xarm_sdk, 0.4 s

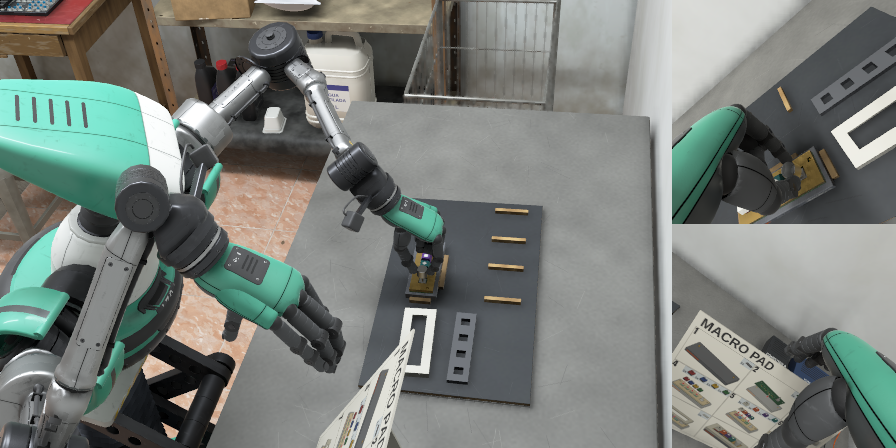R 469 -279 387, 0 0 -100, 100 0 0, 96, tips 15 -12 123, 21 106 124, 4 106 125, -13 107 122, -28 104 102. L 528 186 57, 1 0 -100, -100 -3 -1, 5, tips 15 -32 124, 16 -60 125, 7 -45 63, -10 -42 56, -22 -42 51. Base. Camera 743 -859 1077, -25 72 -65, 97 24 -10
right.set_servo_cartesian([468.5, -279.2, 386.8, -180.0, -0.1, 89.9])
right.set_gripper_position(850)
right.move_thumb(14.9, -12.0, 123.1)
right.move_index(21.1, 105.6, 124.2)
right.move_middle(3.9, 106.3, 125.3)
right.move_ring(-12.5, 106.7, 121.6)
right.move_little(-28.1, 104.4, 102.2)
left.set_servo_cartesian([527.8, 186.2, 57.3, -179.6, 0.1, -88.4])
left.set_gripper_position(46)
left.move_thumb(14.8, -32.4, 123.9)
left.move_index(15.5, -60.3, 125.3)
left.move_middle(6.8, -45.0, 62.8)
left.move_ring(-9.7, -42.3, 55.8)
left.move_little(-21.9, -42.0, 50.5)
base.move(0.0, 0.0, 0.0)

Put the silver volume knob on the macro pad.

right.set_servo_cartesian([468.6, -278.9, 387.0, -180.0, -0.1, 89.9])
left.set_servo_cartesian([528.0, 186.0, 50.5, -179.5, 0.0, -88.4])
left.set_gripper_position(0)
left.move_thumb(15.8, -42.6, 121.0)
left.move_index(16.9, -50.8, 122.5)
left.move_middle(6.8, -45.0, 62.7)
left.move_ring(-9.8, -42.5, 55.7)
left.move_little(-21.6, -42.0, 50.4)
